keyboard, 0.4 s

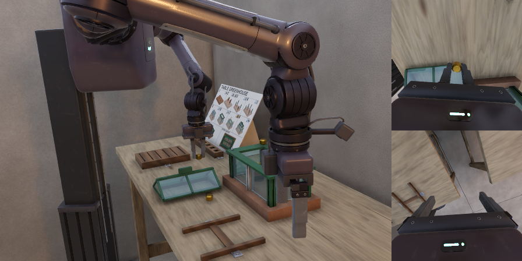R 144 318 579, 1 100 0, 0 0 -100, 110. L -19 461 1323, 0 100 0, 98 0 17, 24. Base. Camera 1391, -2 27 96, 100 7 0

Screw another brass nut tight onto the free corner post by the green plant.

L> d29 r77 s35 q31 x23
